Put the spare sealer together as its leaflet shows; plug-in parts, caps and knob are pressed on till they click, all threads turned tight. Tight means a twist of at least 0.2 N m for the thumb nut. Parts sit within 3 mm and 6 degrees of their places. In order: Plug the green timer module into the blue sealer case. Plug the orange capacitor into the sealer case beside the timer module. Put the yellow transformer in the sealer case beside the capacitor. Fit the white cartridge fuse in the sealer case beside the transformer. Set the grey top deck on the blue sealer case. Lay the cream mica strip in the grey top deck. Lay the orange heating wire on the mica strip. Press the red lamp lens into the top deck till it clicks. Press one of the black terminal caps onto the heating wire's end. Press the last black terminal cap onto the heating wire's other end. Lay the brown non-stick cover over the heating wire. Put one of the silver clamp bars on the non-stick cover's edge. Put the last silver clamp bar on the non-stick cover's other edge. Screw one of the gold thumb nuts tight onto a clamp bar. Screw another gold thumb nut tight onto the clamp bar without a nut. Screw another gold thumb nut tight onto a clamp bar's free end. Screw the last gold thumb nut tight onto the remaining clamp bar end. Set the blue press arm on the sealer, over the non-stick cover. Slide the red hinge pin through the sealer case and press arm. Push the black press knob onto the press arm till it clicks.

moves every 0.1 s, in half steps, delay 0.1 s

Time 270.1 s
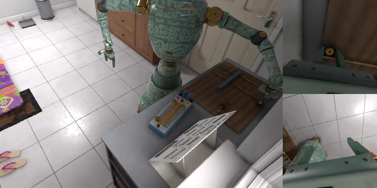C547 R438781607500600500435500576110e434654620 L712745468500600501433500574034e692657529

L500500500500498500465
hold
hold
hold
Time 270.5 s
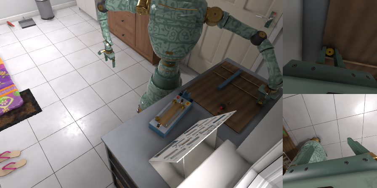C547 R438781607500600500435500576110e434654620 L712745468500600501432500573025e692657529

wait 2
L502486501
L497470503
L488446511
L476426519
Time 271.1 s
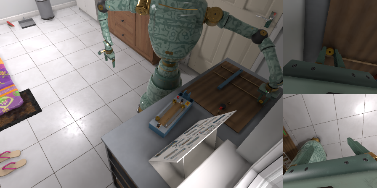C547 R438781607500600500435500576110e434654620 L710739469501600501432500573025e694653532

L463408532
L453404539
L458430535
L468466526
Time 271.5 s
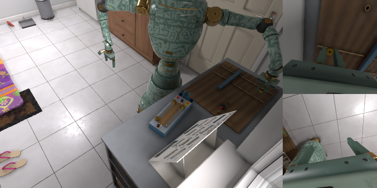C547 R438781607500600500435500576110e434654620 L702721476501600500432501573025e699640542

L484490513
L496498505503500500500
hold
hold
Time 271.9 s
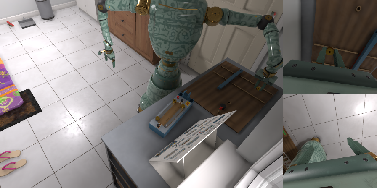C547 R438781607500600500435500576110e434654620 L700720477501600502432499573025e700639544

hold
B503495501
B509486504
B516476506
L493496499 B522467508
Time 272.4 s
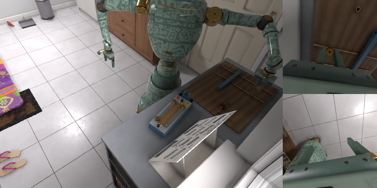C547 R434780605500600500434500576110e427654617 L697720477500600502431499573025e694639543

B526460510
B530454512
B533450513
B533450513
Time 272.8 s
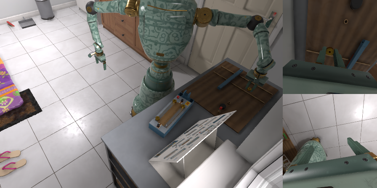C547 R413781594500600500432500573110e405654605 L680720474501600502429499571025e674639540

B532451512
B531453512
B527459511
B522466508
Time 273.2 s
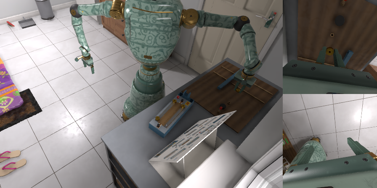C547 R389781580500600500429500571110e382654591 L660720470501600502427499568025e653639536

B517474506
B510485504
hold
hold
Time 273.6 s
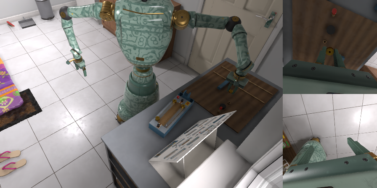C547 R379781573501600500428500570110e374654586 L651720468501600502426500567025e645639535

hold
hold
L484484492
L469472485500498500500
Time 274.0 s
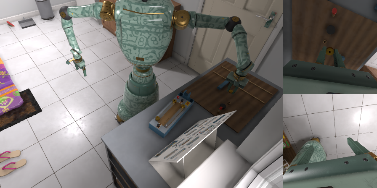C547 R379781574500600500428500570110e374654586 L651720468501600502425499567025e645639534

L442472470500482500500
L416478454500464500500
L404484447500450500500
L404490447500442500500
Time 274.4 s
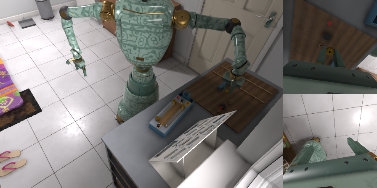C547 R379781574500600500428500570110e374654586 L637714461501600502415500552025e644644528

L409496451499438502500
L413498454497438500500
L419498457498436499500
L425500459500436500500
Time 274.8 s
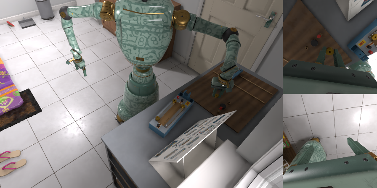C547 R379781574500600500428500570110e374654586 L618714450501600501400501509025e639653516

L427502460499436502500
L425502462499436502500
L430502463500436500500
L430504463500438500500
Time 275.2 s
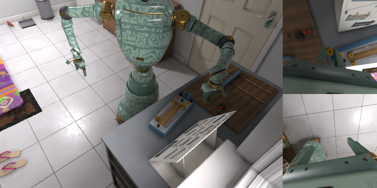C547 R379781574500600500428500570110e374654586 L602714441500600502407501462025e631658504

L430506463497436500500
L428506462497436500500
L427506460499438502500
L424506461500438500500
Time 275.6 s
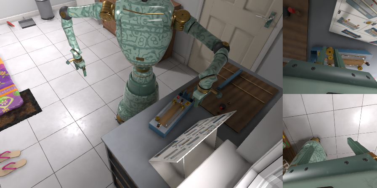C547 R379781574500600500428500570110e374654586 L587716433500600502435501424025e620661493

L422508459500436500500
L418510455497436500500
L409516451497436500500
L400520449499438502500
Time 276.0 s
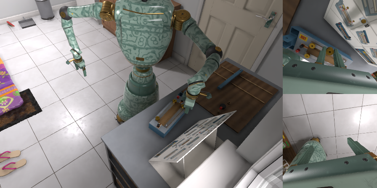C547 R379781574500600500428500570110e374654586 L569718423500600502477502403025e604662482

L398526447499450502500
L407532449498466499500
L433534465498482499500
L461530481497494500500
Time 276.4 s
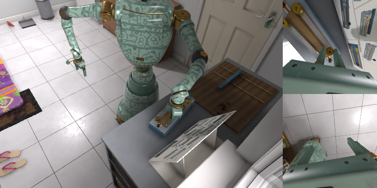C547 R379781574500600500428500570110e374654586 L549724412500600502510502401025e580663475

L485520490
L498510496
hold
hold
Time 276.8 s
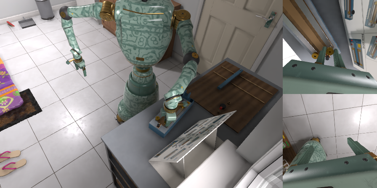C547 R379781574500600500428500570110e374654586 L546728410500600501511501401025e577664474

hold
L503504503
L503510503
L503510503499498502500
L502508501
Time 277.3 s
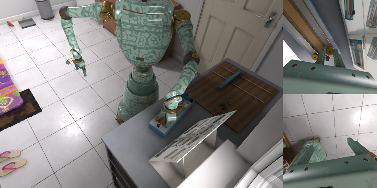C547 R379781574500600500428500570110e374654586 L546730410500600501511501401025e578665475

L503506500
L502506501
L502506501
L502508501
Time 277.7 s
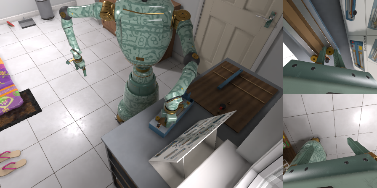C547 R379781574500600500428500570110e374654586 L546731411499600500512501401025e578665475

hold
L502502501
hold
hold
L502502501500548500500
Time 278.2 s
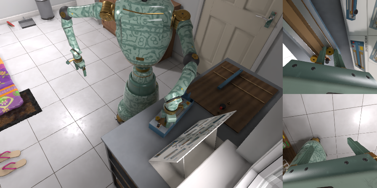C547 R379781574500600500428500570110e374654586 L546732411499600500512500401025e577666475

L502502501500594500500
L502502501498612499500
L502502501498614499500
L502502501500614500500
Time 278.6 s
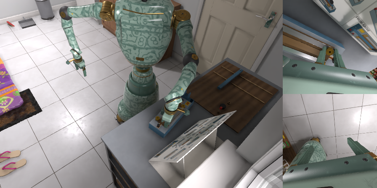C547 R379781574500600500428500570110e374654586 L546732410499600501440500420025e576667475

L503502503500614500500e500498500
L503502503497616500500
L503502503497616500500
L503502503500614500500
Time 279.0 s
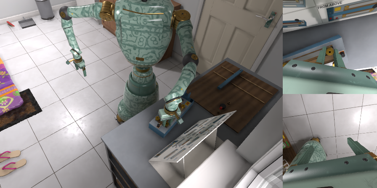C547 R379781574500600500428500570110e374654586 L546732410499600500400499492025e577667475

L505502504500616500500
L505502504498616499500
L505502504498616499500
L505502504498614499500
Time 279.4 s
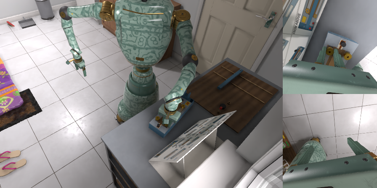C547 R379781574500600500428500570110e374654586 L546732410498600500429498570025e576668476

L506502502498614499500
L506502502500614497500e498496499
L506502502500614497500
L506502502498616499500
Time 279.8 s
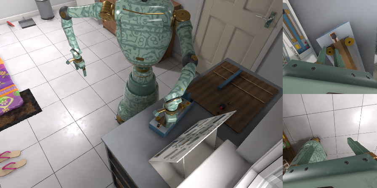C547 R379781574500600500428500570110e374654586 L546732411498600501505499600025e576668475

L507502501498614499500
L507502501498616499500
L506502499498614499500
L506502499497614500500
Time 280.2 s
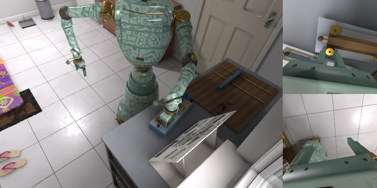C547 R379781574500600500428500570110e374654586 L546732411499600502579500562024e575668476

L506502499497614500500
L506502499497614500500
L506502499497616500500e506498499
L506502499497614500500
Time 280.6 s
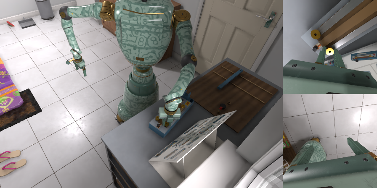C547 R379781574500600500428500570110e374654586 L546732411499600501598501482024e575669476

L504502501497608500500
L504502501498582499500
L503502500500550500510
L503502500500524500507
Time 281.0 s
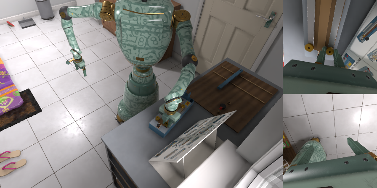C547 R379781574500600500428500570110e374654586 L546732411499600501570502428024e576669476

hold
hold
hold
hold
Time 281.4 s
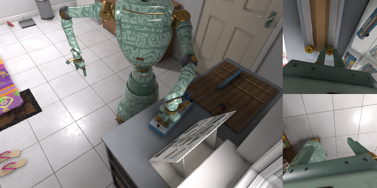C547 R379781574500600500428500570110e374654586 L546733411499600501567501426032e576669476

hold
hold
L500498500500492500500
L500498500500452500500
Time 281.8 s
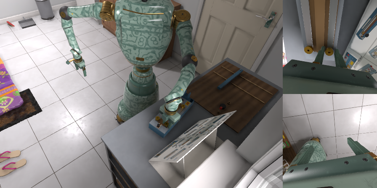C547 R379781574500600500428500570110e374654586 L546733411499600501569501428031e575669476

L502498501500408500500
L502500501501386498500
L500500500503382500500
L499498502502380501500e503494497
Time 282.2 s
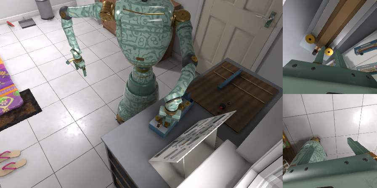C547 R379781574500600500428500570110e374654586 L546733411499600501600501497031e575669476

L500498500500380500500
L502498501501382498500
L499500502503382500500
L500500500502380501500
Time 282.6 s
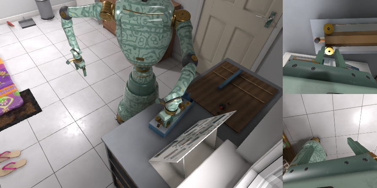C547 R379781574500600500428500570110e374654586 L546733411499600501565500576031e576668476

L500500500500380500500
L502500501501380498500e503494497
L500498503503380500500
L502498501502382501500
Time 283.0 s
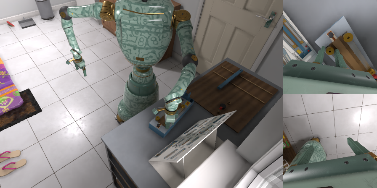C547 R379781574500600500428500570110e374654586 L546733411499600501481499598031e576668475

L500498500502382501500
L500500500503380500500
L499500502503380500500
L499500502500380500500
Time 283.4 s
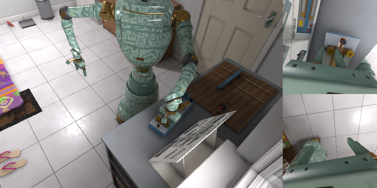C547 R379781574500600500428500570110e374654586 L546733411499600501412499547031e576668475

L502498501500382500500e504492498
L502498501502382501500
L500498500502382501500
L500500500503380500500
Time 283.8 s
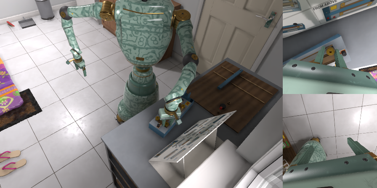C547 R379781574500600500428500570110e374654586 L546733411499600501408499461031e576667475

L500500500503382500500
L500498503500382500500
L500498503500386500500
L500498500500416500500
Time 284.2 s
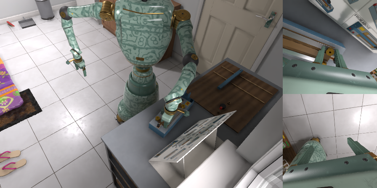C547 R379781574500600500428500570110e374654586 L546733411499600501472500404031e577667475

L498498499500450500468
L497498500500476500500
hold
hold
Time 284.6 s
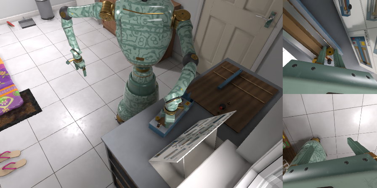C547 R379781574500600500428500570110e374654586 L546732411499600501495501400024e576666475

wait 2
L499498502500550500500e501494498
L500498500500600500500
L502498501500618500500
L502498501499618502500
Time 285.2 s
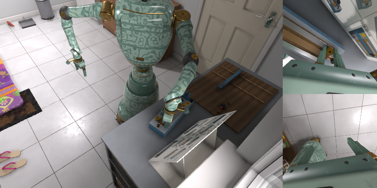C547 R379781574500600500428500570110e374654586 L546732411499600501451500413023e576666475

L502498501499620502500
L502498501497618500500
L502498501497618500500
L502498501499620502500
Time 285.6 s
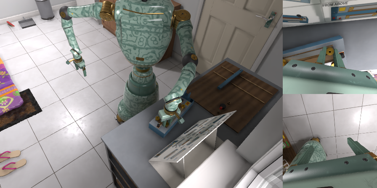C547 R379781574500600500428500570110e374654586 L546733411499600501401499484023e576667475

L502498501499618502500
L502498501497618500500e503500497
L502498501497620500500
L502498501498620499500
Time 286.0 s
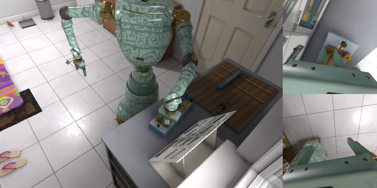C547 R379781574500600500428500570110e374654586 L546733411499600501426499567023e576668476

L502498501498618499500
L502498501497618500500
L502498501497618500500
L502498501497620500500
